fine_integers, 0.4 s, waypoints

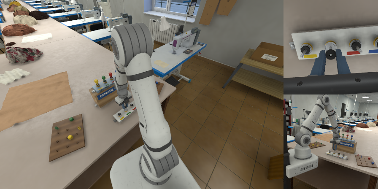R 484 1 85, 0 0 -100, 30 -95 0, 20. Base. Camera -5 113 730, 61 -32 -73, -46 -89 0
48393,122,8470,31030,4775,-17,2042,0,0,0

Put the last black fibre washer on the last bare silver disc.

48422,123,6654,31030,4774,-16,896,23,0,0
